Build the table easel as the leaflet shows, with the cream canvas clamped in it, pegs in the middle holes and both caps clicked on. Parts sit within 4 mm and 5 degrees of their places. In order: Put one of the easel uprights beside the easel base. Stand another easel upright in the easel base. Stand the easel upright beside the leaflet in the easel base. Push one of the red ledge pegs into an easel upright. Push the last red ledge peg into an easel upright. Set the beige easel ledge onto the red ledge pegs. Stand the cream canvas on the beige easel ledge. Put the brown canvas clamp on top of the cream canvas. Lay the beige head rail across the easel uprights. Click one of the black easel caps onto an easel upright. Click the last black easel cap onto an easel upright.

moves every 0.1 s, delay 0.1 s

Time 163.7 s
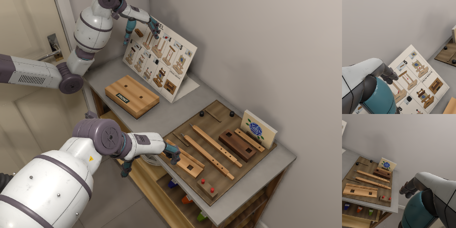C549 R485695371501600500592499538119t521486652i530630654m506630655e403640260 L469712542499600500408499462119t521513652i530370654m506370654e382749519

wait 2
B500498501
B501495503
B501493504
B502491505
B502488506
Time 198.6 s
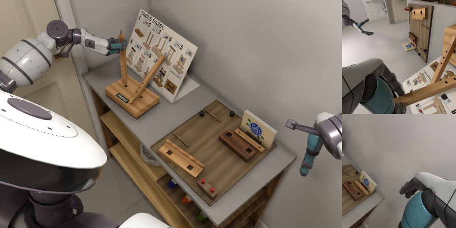C549 R596677370501600500552499586119t521486652i530630654m506630655e591608232 L446710529565535568427501569014t521461653i530427655m506426654e334703419

L500506502501500501500
L500504500
hold
hold
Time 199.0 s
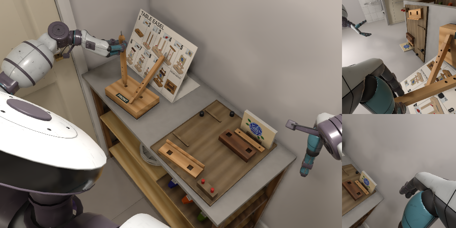C549 R596677370501600500552499586119t521486652i530630654m506630655e591608232 L446711530564535568428500569014t521461653i530427655m506426654e334704419

hold
L501499499499500499500
L502498499497501499500
L502498499
hold
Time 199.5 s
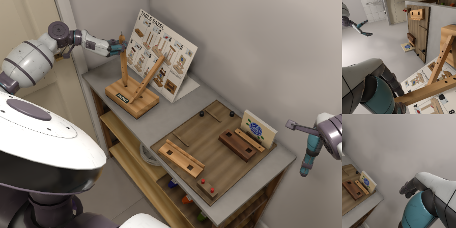C549 R596677370501600500552499586119t521486652i530630654m506630655e591608232 L446711529565537566428502569014t521461653i530427655m506426654e335704420

hold
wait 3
L500500500
L499501500
L499503500
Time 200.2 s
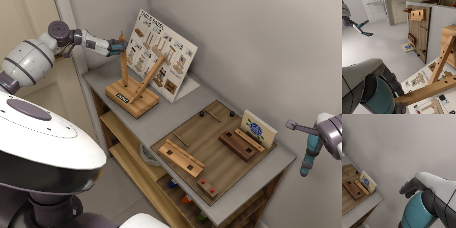C549 R596677370501600500552499586119t521486652i530630654m506630655e591608232 L446711529565537566428502569014t521461653i530427655m506426654e335704420

L499504500
L500505499500500499500t505477493
L500505499
L500506500
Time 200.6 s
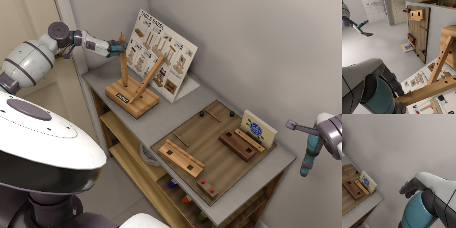C549 R596677370501600500552499586119t521486652i530630654m506630655e591608232 L446712529565536566428503569014t521461653i530427655m506426654e335704419

L499506500
L499506500
L500506500
L500505500
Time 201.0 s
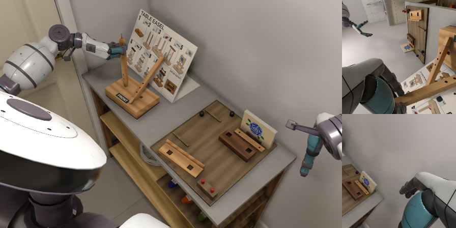C549 R596677370501600500552499586119t521486652i530630654m506630655e591608232 L446715529566536566428503569014t522461653i530427655m506426654e335706419

L500506499
L500505499
L500506500
L499506500
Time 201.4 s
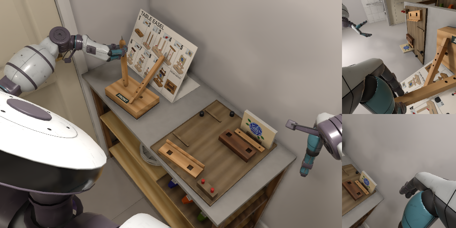C549 R596677370501600500552499586119t521486652i530630654m506630655e591608232 L446717529566536566428503569014t522461653i530427655m506426654e336707418

L499506500e498499500
L500505499
L500505499
L500505499
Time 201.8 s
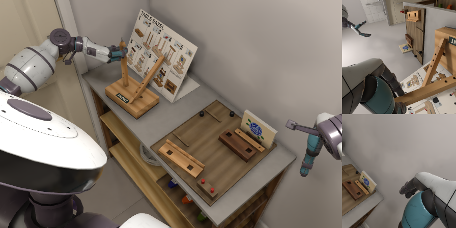C549 R596677370501600500552500586119t521486652i530630654m506630655e591608232 L445720529565536566428503569014t522461653i530427655m506426654e335707418

L500504500
L500500500
hold
hold
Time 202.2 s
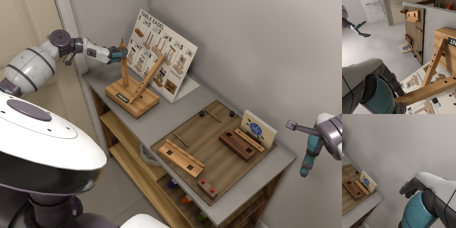C549 R596677370501600500552499586119t521486652i530630654m506630655e591608232 L445720529566536566428503569014t521461653i530427655m506426654e335708418

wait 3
Lt505478493i499516494
Lt502489498i500508498m500503499
Lt500501500i501500500m500499500
Li500499500
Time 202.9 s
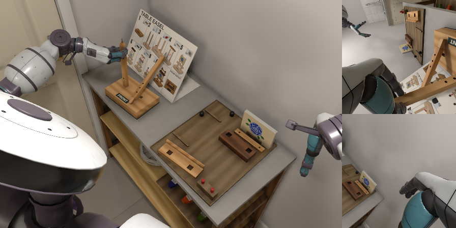C549 R596677370501600500552499586119t521486652i530630654m506630655e591608232 L445720529566536566428503569015t521462654i530426656m506425655e335707418

Lm500499500
Lt500500499i499499500m500499500
Lt500501500i500499500m500498500
Lt501505500i500494500m500495500
Lt501507500i500489499m500493500
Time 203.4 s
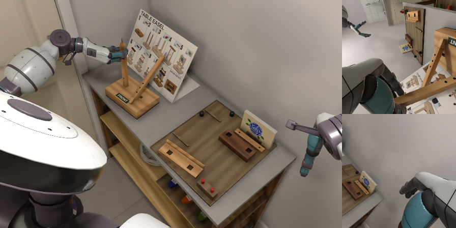C549 R596677370501600500552499586119t521486652i530630654m506630655e591608232 L445720529566536566428503569020t521464653i530424656m506423655e335708418

Lt500505500i500492499
L501500500t500501500i500496499
hold
Li500501500
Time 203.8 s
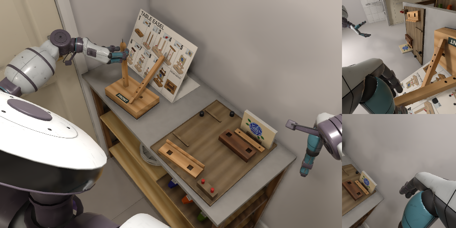C549 R596677370501600500552499586119t521486652i530630654m506630655e591608232 L446720529566536566428503569032t522469653i530416655m506417655e335708418

hold
hold
L496499496
L493498492
L487497486
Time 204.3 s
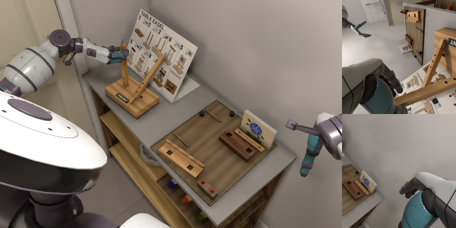C549 R596677370501600500552500586119t521486652i530630654m506630655e591608232 L445720528565536566428503569031t522468654i530416655m506416655e335707417

L484496481500500501500
L485499475498500502500e472486485
L490502469495500504500t500499500
L498509463492499507500
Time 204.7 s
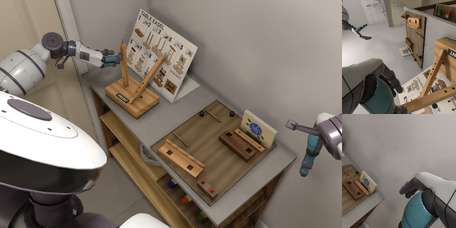C549 R596677370501600500552499586119t521486652i530630654m506630655e591608232 L439719520564539566428503569031t522468654i530416655m506416655e326704412

L505514460490498509500
L511518463488498511500
L515520470487499511500
L518520481487499512500
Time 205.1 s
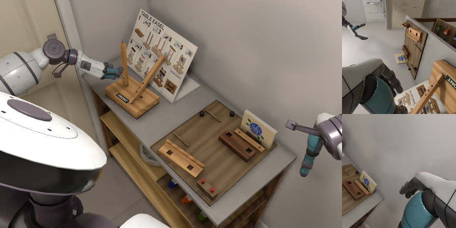C549 R596677370501600500552499586119t521486652i530630654m506630655e591608232 L441726504556556561425502566030t522467653i530416655m506416655e316695409

L521522490486498512500
L522521496486498512500
L524522500486498512500
L525521508487498512500
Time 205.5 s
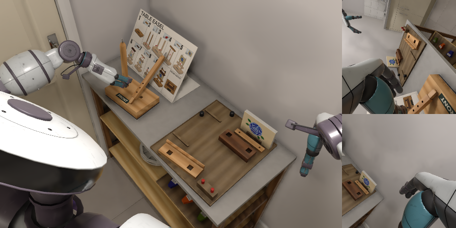C549 R596677370501600500552500586119t521486652i530630654m506630655e591608232 L449735499544574551423502564030t522467653i530416655m506416655e323694416

L528520517487498512500
L529519526488498512500e557510533
L529517531489498511500e559506532
L523513527492498508500e549502525
